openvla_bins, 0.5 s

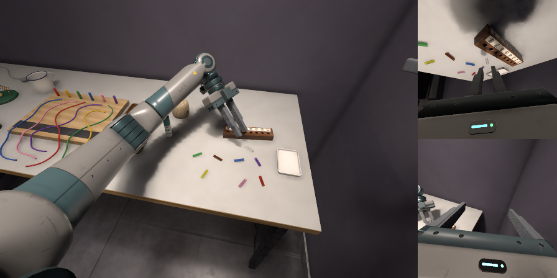R 472 -148 394, -4 -51 86, 100 -3 3, 128. L 115 -29 709, 52 84 18, 68 -53 50, 24. Camera 565, 0 -68 -73

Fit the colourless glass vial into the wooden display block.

128 128 128 128 128 128 255 130 131 129 128 128 128 47
